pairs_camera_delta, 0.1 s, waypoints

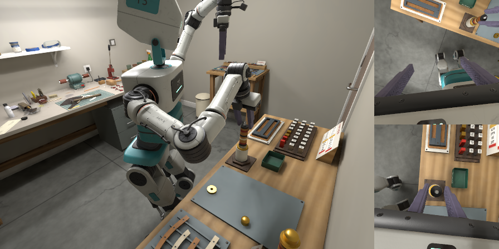R 248 -3 808, 30 66 68, 73 30 -61, 42. L 174 -345 930, 5 87 49, -22 49 -85, 128. Base. Camera 604, -5 -87 -49

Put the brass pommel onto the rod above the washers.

R: position x=-22 y=+11 z=-21 rotation rx=-0.2 ry=-0.1 rz=+0.0 | L: position x=+0 y=+0 z=+0 | base forward=+0 left=+0 turn_left=+0.0
